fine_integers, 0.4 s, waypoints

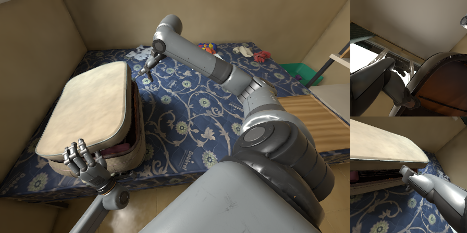R 584 -318 351, -18 -5 -98, 95 25 -19, 16, tips 76 85 67, 27 81 125, 6 153 101, -22 144 97. L 475 55 294, 96 -8 26, 24 -23 -94, 75, tips 18 0 124, 28 -91 125, 6 -91 125, -17 -91 121. Base. Head -38 50. Camera 112 -48 722, 51 -40 -77, -62 -79 0
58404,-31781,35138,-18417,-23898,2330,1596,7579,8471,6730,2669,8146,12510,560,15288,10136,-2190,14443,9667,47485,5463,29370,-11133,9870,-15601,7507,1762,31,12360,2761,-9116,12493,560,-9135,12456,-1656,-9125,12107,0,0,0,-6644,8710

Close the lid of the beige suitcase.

58309,-31734,35229,-18425,-23907,2327,1637,7679,8471,6730,2624,8128,12508,560,15228,10172,-2156,14443,9670,46807,4468,26776,-10092,10468,-14921,5797,1530,-1181,12341,2790,-9133,12417,560,-9154,12457,-1681,-9103,12108,0,0,0,-6629,8710
